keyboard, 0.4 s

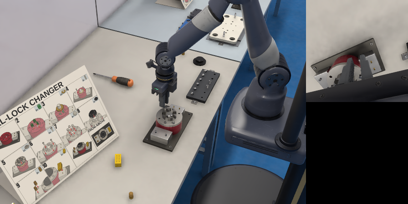R 46 991 1122, 0 100 0, 54 0 84, 17. Base. Camera 1069, 0 66 75, 100 0 0

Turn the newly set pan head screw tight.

> d5 s4 q7 x1
